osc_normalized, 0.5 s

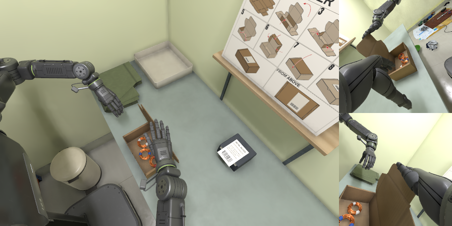R 480 -50 1007, 12 58 -80, 40 71 58, 25, tips 47 87 63, 23 121 82, 3 129 85, -15 123 81, -33 102 74. L 417 234 955, 3 -13 -99, -23 96 -14, 81, tips 13 11 103, 17 -89 104, 3 -89 105, -11 -90 102, -24 -88 86. Base. Camera 376 -316 1650, 30 46 -84, 82 -57 -2

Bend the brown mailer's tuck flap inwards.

[-0.026, 0.004, -0.167, -0.009, -0.575, -0.002, 0.39, 0.000, 0.000, 0.000, 0.000, 0.000, 0.000, 0.000, 0.000, 0.000, -0.006, 0.004, -0.003, 0.000, 0.000, 0.000, 0.000, 0.000, 0.000, 0.000, 0.000, 0.000, -1.00, 0.000, 0.000, 0.000, 0.000, 0.000, 0.000, 0.000, 0.000, 0.000, 0.000, 0.000, 0.000, 0.000, 0.000, 0.000, 0.000, 0.000, 0.000]
